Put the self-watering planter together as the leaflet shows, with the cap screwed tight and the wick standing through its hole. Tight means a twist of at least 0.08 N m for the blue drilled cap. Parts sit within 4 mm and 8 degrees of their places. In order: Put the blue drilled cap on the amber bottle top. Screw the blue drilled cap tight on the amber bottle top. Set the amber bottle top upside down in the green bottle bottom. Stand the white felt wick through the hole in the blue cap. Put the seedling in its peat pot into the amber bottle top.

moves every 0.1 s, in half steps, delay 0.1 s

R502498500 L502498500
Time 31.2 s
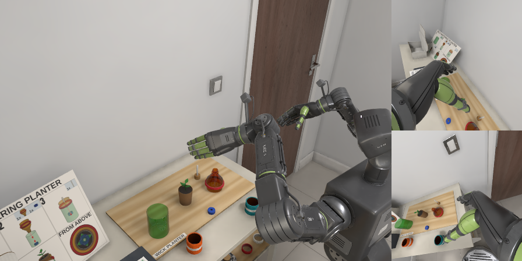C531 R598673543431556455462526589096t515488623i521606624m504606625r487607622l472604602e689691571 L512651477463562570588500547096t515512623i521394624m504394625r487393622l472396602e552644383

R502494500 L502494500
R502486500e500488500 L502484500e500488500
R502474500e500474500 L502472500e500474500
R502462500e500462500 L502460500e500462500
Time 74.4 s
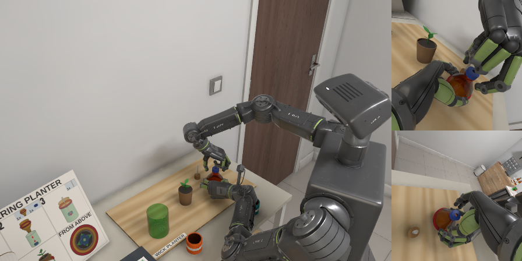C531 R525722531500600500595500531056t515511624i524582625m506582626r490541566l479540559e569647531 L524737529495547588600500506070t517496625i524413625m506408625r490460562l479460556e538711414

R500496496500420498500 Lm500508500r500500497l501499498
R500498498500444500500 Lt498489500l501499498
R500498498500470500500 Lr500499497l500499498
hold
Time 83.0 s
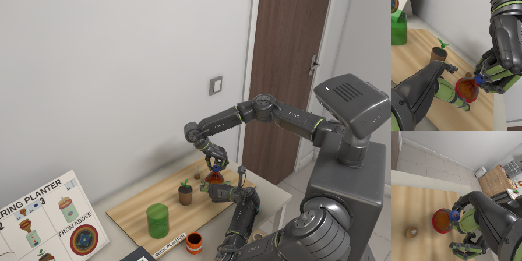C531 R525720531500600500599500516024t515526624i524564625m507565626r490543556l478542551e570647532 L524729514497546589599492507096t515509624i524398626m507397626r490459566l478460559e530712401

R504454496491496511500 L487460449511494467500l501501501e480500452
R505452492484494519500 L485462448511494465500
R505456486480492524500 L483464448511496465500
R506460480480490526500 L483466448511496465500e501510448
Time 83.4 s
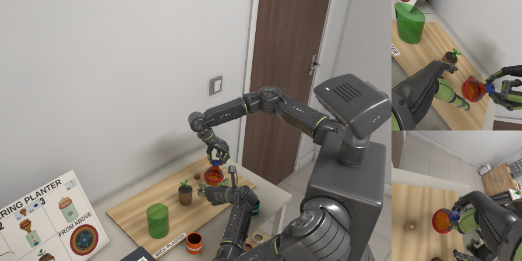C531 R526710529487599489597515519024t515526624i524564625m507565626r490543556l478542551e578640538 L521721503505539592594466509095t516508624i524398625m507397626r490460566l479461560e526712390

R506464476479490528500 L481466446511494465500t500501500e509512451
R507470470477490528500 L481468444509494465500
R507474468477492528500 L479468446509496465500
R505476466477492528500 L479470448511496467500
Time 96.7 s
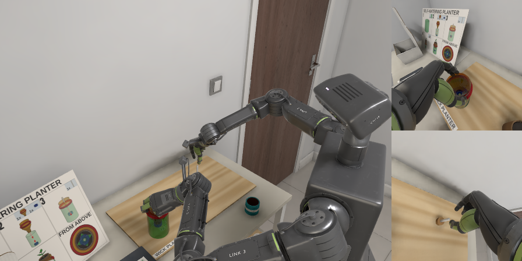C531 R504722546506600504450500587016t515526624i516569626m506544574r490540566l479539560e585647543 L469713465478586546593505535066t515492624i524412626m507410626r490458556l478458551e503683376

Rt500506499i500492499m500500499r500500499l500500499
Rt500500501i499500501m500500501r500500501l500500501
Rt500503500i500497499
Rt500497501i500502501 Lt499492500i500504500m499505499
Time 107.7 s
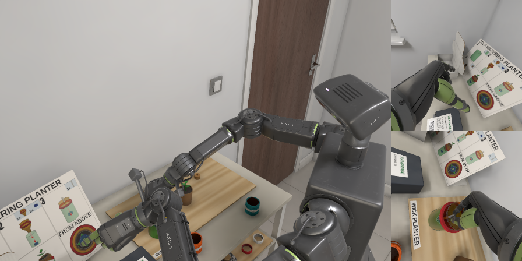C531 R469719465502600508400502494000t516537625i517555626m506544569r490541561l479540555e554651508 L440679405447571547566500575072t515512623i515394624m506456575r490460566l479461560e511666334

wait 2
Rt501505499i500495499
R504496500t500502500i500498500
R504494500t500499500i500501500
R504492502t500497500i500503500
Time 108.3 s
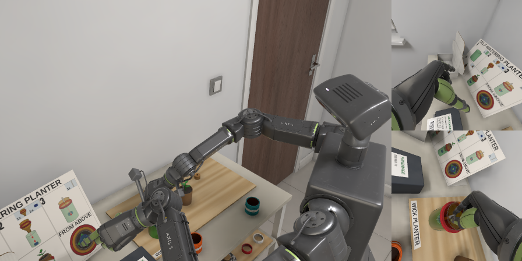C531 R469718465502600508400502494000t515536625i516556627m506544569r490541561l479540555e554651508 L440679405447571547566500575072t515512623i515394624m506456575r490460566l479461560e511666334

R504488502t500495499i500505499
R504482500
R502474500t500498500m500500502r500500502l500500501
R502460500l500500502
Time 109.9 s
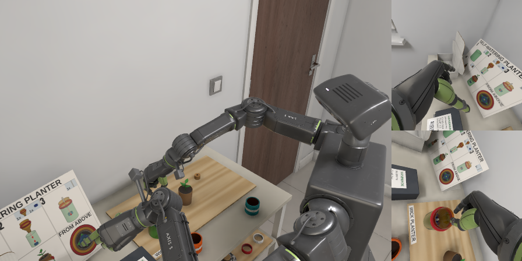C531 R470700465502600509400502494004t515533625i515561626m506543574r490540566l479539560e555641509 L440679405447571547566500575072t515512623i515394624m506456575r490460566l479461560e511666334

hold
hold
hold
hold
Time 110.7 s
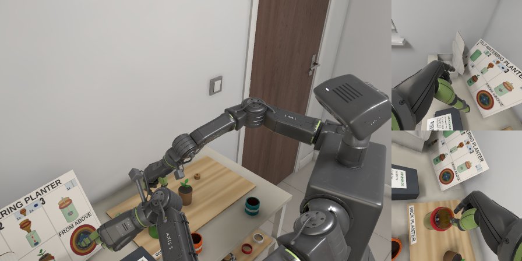C531 R470700465502600509400502494004t515533625i515561626m506543574r490540566l479539560e555641509 L440679405447571547566500575072t515512623i515394624m506456575r490460566l479461560e511666334

hold
hold
hold
hold
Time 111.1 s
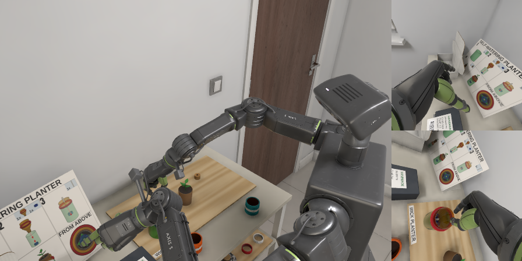C531 R470700465502600509400502494004t515533625i515561626m506543574r490540566l479539560e555641509 L440679405447571547566500575072t515512623i515394624m506456575r490460566l479461560e511666334

hold
hold
R505492514498504502500t500495500i500505500 L513504515500504500500t500496501i500505501
R507488531496510504500t500483500i500517500 L523510532500508500500
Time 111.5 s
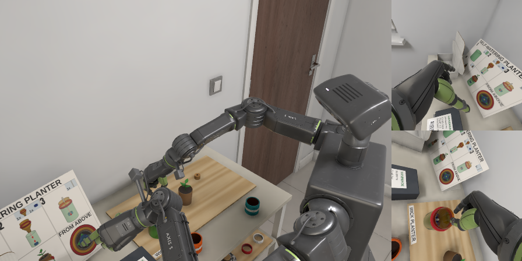C531 R470699466501600508400502495005t515532625i515561626m506543574r490540566l479539560e555641510 L441680406448571547567500574070t515511623i515396624m506456575r490460566l479461560e511666334

R511480553493518505500t500477500i500523500 L537518554500514500500t500493501i500505501
R514476572491526509500 L550526571500518500500t500494501i500502500
R517472582489530511500 L557528581500520500500i500499499
R516470584487532511500t500497499 L560528586498522500500t500498500e484524539
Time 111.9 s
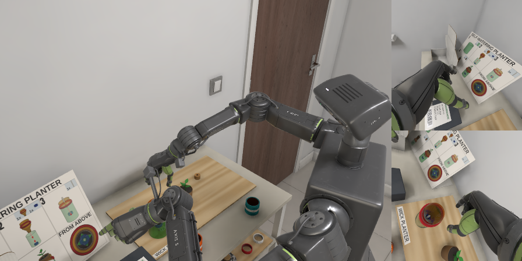C531 R472695480496600502401496513038t515510625i515584626m506543574r490540566l479539560e562639520 L451685421454571553576500565057t515504625i515406627m506456575r490460566l479461560e509671340

R516470584487532509500 L560526586498522500500e482518545
R516470584487532509500 L558524586500522500500
R516470584489532511500 L558524588500522498500
R518470584489532511500 L558526588498522498500t500496500m500500499l500500499
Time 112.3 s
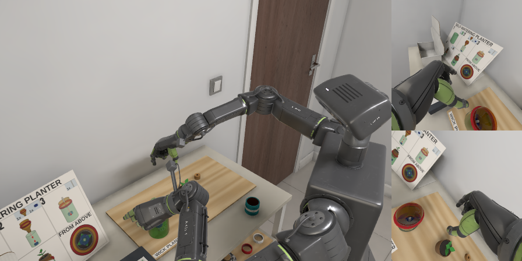C531 R474689498488599494408491537039t515509624i515584626m506543574r490540566l479539560e570637530 L463692440464572559585500552056t515503625i515407627m506456575r490460566l479461560e505676351

R518472584487532509500e537490534 L558526588498522500500t499500500m500500499l500499500e488524561
R516472584487532509500 L556528587500522500500t500501500m501500500e492522564
R516470584489532511500 L554530587500522500500m500500501e494522564
R517472582489532511500 L554532587500522500500l501500500e498524564
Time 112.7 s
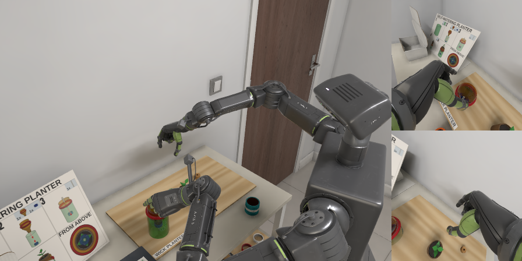C531 R477683516478597489420489559039t515509624i515584626m506543574r490540566l479539560e579636538 L476698459474573563593500537056t515503625i515407627m507456574r490460566l478460560e503682364

R517472578489530509500 L552534585500522500500e502524562
R515474574489528509500 L550540585498522498500e506526563
R513480555493522507500 L545548580498522498500t500498500i500494498m500500499e509526557
R509486535496514504500 L541554578500522500500t500493501i500499500m500500497r500500498l500500498e511524551
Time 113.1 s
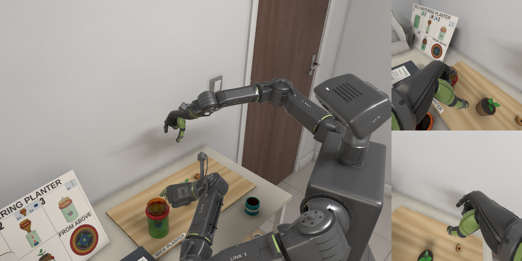C531 R480678531470594487435489575039t515509624i515584626m506543574r490540566l479539560e585636542 L487708478486574566598500521056t515503625i515406627m506456575r490460566l479461559e505687378

R505492514498506502500 L532562569500522500500t500493501r500500497
L525566558500520500500t500494501i500501500m500500497r500500497l500500497
L514556539500516500500t500505499i500497498m500500502r500500502l500500502
L508538523500510500500
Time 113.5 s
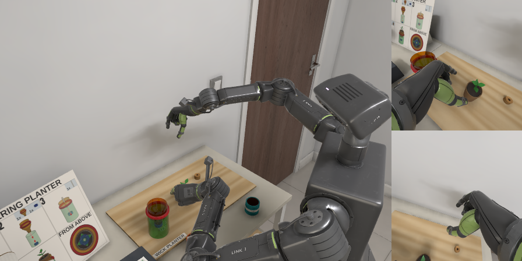C531 R480677534468594487437490577039t515509624i515584626m506543574r490540566l479539560e586635542 L492721492495574567600500507050t515497625i516407627m506456572r490460563l479461557e508693385

L503518506t500503499i500496499l500500502
Lt500502500i500499500
hold
L500498498t500502500
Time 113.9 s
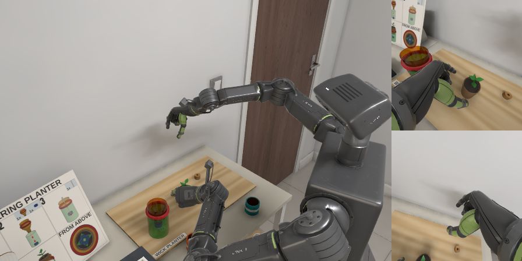C531 R480677534469594487437489577039t515509624i515584626m506543574r490540566l479539560e586635542 L493724493496574567600500505057t515502625i515404626m506456574r490460566l479461559e509694386

hold
hold
R500498496 L500498496
L498498496
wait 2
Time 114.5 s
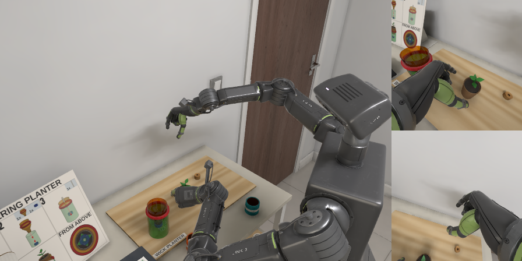C531 R480677533469594487437489577039t515509624i515584626m506543574r490540566l479539560e586635542 L492724493496574567600500505058t515503625i515404626m506456574r490460566l479461559e509694386

hold
L502498502t500498500i500501500
L501502508t500494501i500505501m500500498r500500498l500500499
L503506516t500499500i499500500m501500500r499500500l500501500e500496518
L504510524t500495500i500504500m500500499r500500499l500500499
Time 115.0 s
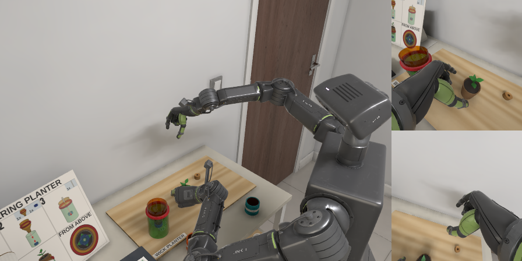C531 R480677533469594487437489577039t515509624i515584626m506543574r490540566l479539560e586635542 L492725494496574567600500505053t515500625i516406626m506456573r490460565l479461559e509694388

L501510530t500501499i500498499m500500501r500500501l500500501
L501512530t500496500i500503500m500500499r500500499l501500499
L501510528t500499500i500499500m500500501r500500501l501500501
L502510526t500495500i500504500
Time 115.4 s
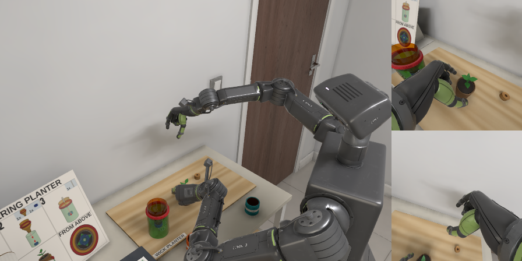C531 R480678533469594487437490577039t515509624i515584626m506543574r490540566l479539560e586635542 L492728502496574567600500505050t515497625i515408626m506456573r490460565l479461559e511694394

L500506518t500490500i500509500l500500501
R500496496 L499502510t500490500
L500500504t500490500i500509500
Lt500496500i500509500
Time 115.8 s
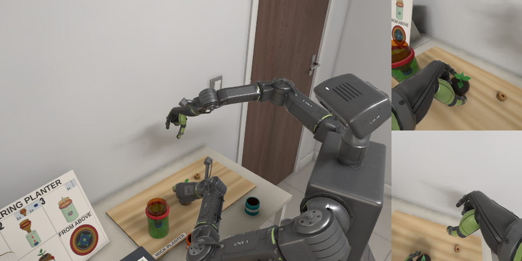C531 R480677533469594487437490577039t515509624i515584626m506543574r490540566l479539560e586635542 L492729505496574567600500505037t515488625i515416626m506456574r490460566l479461560e512695397

Lt500502500i500498500
Lt500497499i500502499m500500499r500500499l500500499
Lt500494499i500503499m500500497r500500497l501500497
Lt500493499i500506499
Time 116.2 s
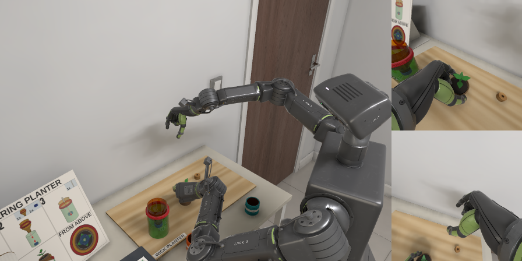C531 R480677533469594487437490577039t515509624i515584626m506543574r490540566l479539560e586635542 L492729505496574567600500505036t515488624i515417626m506456574r490460566l479461559e512695398

Lt500492500i500508500m500500497r500500497l501500497
L500492498i501508500m500500497r500500497l500500497
L500486498i501508500m500500497r500500497
L500472496m500500497r500500497l500500498
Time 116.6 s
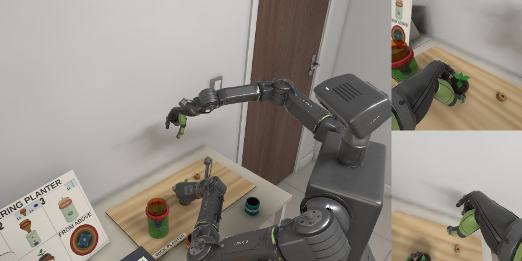C531 R480677533469594487437490577039t515509624i515584626m506543574r490540566l479539560e586635542 L492729505496574567600500505035t515487625i515417625m506456570r490460561l479461555e512695398

L499456494500498500500m500500497l500499498e486480501
L495438488500494500500e482472500
L492426479500492500500m500500497r500499499e480470496
L483424466500490500500e479472486
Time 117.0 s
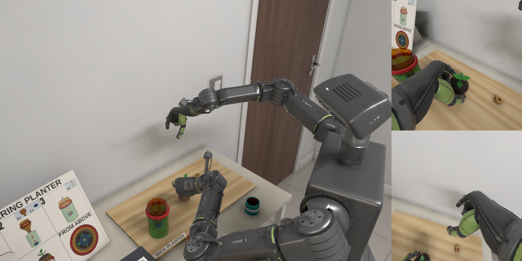C531 R480677533469594487437490577039t515509624i515584626m506543574r490540566l479539560e586635542 L491718503494574567600500508035t515487625i515418625m506456566r490460559l479460553e509690397

L476428456500488500500t501492499m500499499r500499499l500499499e480472478
L471432447500488500500e479472468
L467438441500486500500e479474464
L466446435500486500500r499499499e482478458
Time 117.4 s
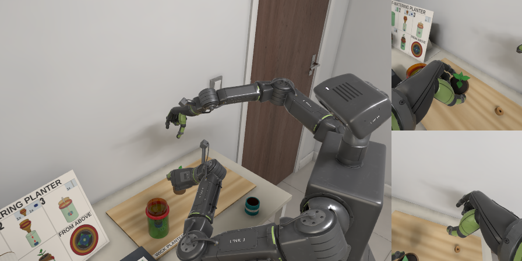C531 R480677533469594487437490577039t515509624i515584626m506543574r490540566l479539560e586635542 L485702492488574566598500519035t515487624i515418625m506455565r490459558l478459552e504684391

L464448432500488500500e484478454
L462456430500488500500e486478451
L460462428500488500500e491480447
L460472428500488500500e495486447
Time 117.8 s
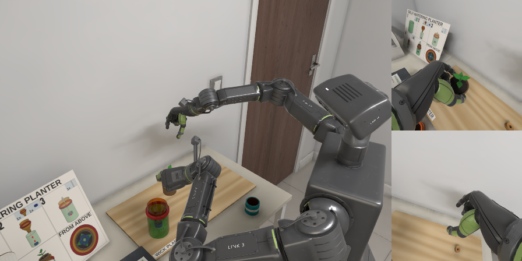C531 R480677533469594487437490577039t515509624i515584626m506543574r490540566l479539560e586635542 L477694479482574565596500527035t515487624i515417625m506455565r490458557l478459552e501679380

L464484432500488500500e499490450
L473494447500490500500
L481500464500492500500
L492504481
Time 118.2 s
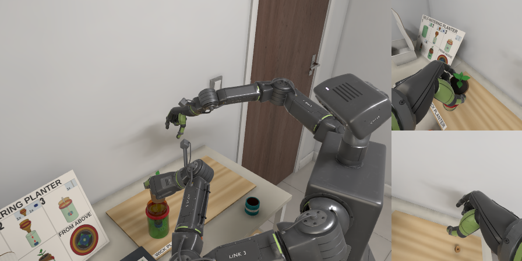C531 R480677533469594487437489577039t515509624i515584626m506543574r490540566l479539560e586635542 L469691466478574563594499534035t515487624i515417625m506455565r490458557l478459552e501678371

hold
hold
hold
hold
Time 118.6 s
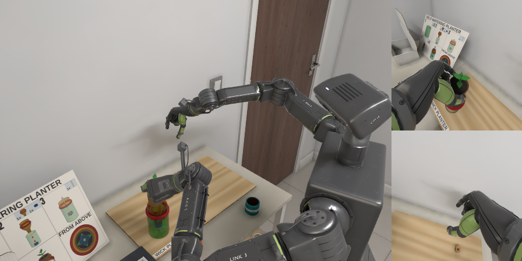C531 R480677533469594487437490577039t515509624i515584626m506543574r490540566l479539560e586635542 L468692465477574563594499535035t515487624i515417625m506455565r490458557l478459552e501678370

L504504498
L506514499
L506528499502500502500
L506538497
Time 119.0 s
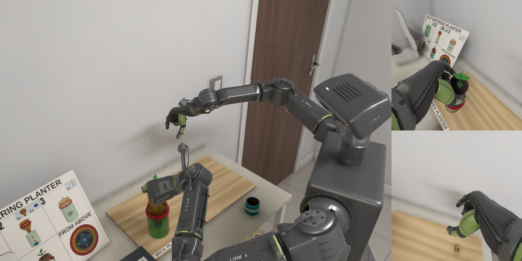C531 R480677533469594487437489577039t515509624i515584626m506543574r490540566l479539560e586635542 L469694465477574563594500535035t515487624i515417625m506455565r490458557l478459552e502680369

L506544497
L504544498e507516495
L502540498e507514495
L502532498e506512497
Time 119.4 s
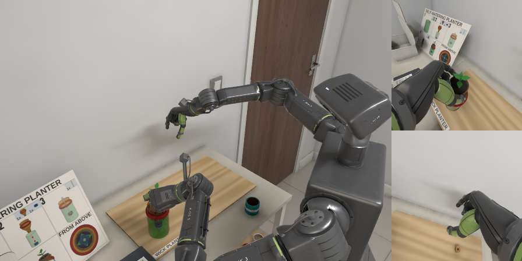C531 R480677533469594487437490577039t515509624i515584626m506543574r490540566l479539560e586635542 L469704465476574563594500535035t515487624i515417625m506455565r490458557l478459552e504684368

L502522498
L502516498
L502508498
L502504500
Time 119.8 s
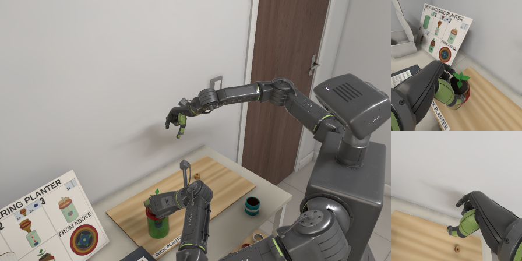C531 R480677533469594487437489577039t515509624i515584626m506543574r490540566l479539560e586635542 L469709465476574563594500535035t515487624i515417625m506455565r490458557l478459552e505686367

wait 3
L502498498
Lt501496500i500504500
Lt500501500i499500500
Lt500502500i500498500
Lt500504500i500496500
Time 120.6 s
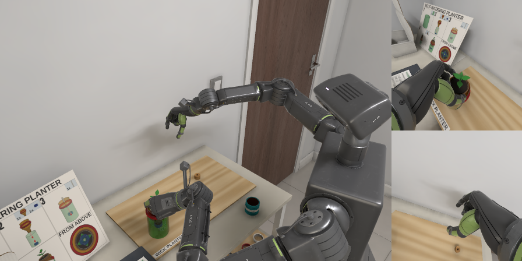C531 R480677533469594487437489577039t515509624i515584626m506543574r490540566l479539560e586635542 L469710465476574563594500535037t515488624i515416626m506455565r490458557l478459552e505686367

Lt500509500i500491500m500501502r500500502l500500502
Li500491500m500501505r500502503l500500503
Lm500501507r500501506l500500503
Lt500502500i500501500m500500506l501502504
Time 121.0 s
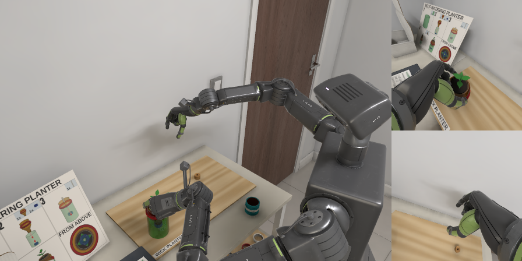C531 R480677533469594487437489577039t515509624i515584626m506543574r490540566l479539560e586635542 L469710465476574563594500535050t515496624i515407626m506457569r490460561l478459555e505686367

L505496494t500509500i500494500m500500504r500500504
L507490487l500500502
L510482475m500500501r500500502l500500502
L515474463m500500501
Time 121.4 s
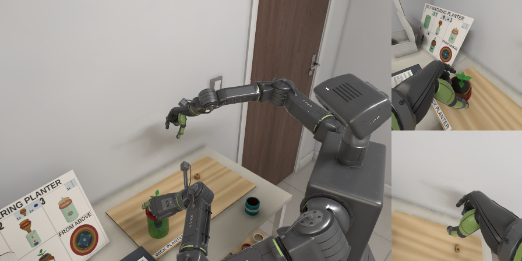C531 R480677533469594487437490577039t515509624i515584626m506543574r490540566l479539560e586635542 L471708462476574563594500535061t515505624i515401626m506457573r490460565l478460558e505685365

L516458461
L513438469e492470479
L508420483e485462493
L503410494e481460508
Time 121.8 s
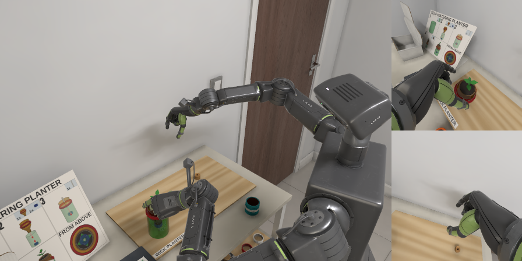C531 R480677533469594487437489577039t515509624i515584626m506543574r490540566l479539560e586635542 L473696455476573563594500535062t515506624i515401626m506457574r490460566l478460559e504680360

L502418500e483464514
L502438500
L502462500
hold
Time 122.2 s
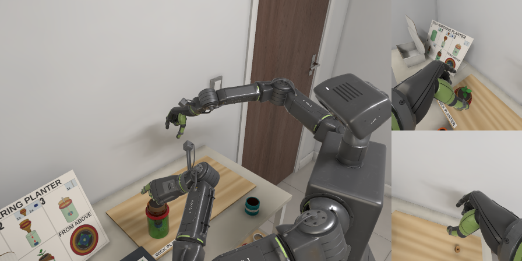C531 R480677533469594487437489577039t515509624i515584626m506543574r490540566l479539560e586635542 L473682455476574563594500535062t515506624i515401626m506457574r490460566l478460559e501674362

hold
L502498498
hold
hold
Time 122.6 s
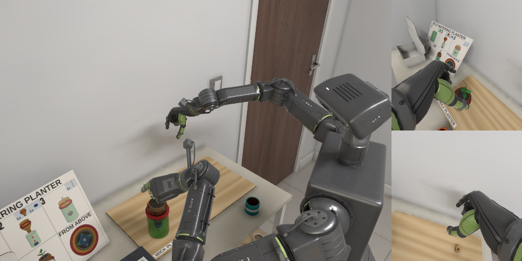C531 R480677533469594487437489577039t515509624i515584626m506543574r490540566l479539560e586635542 L473682455476574563594500535062t515506624i515401626m506457574r490460566l478460559e501674362

hold
hold
hold
hold
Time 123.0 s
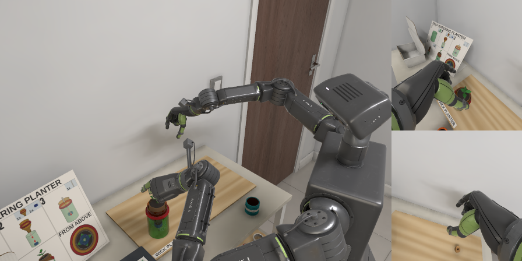C531 R480677533469594487437489577039t515509624i515584626m506543574r490540566l479539560e586635542 L473682455476574563594500535062t515506624i515401626m506457574r490460566l478460559e501674362

done
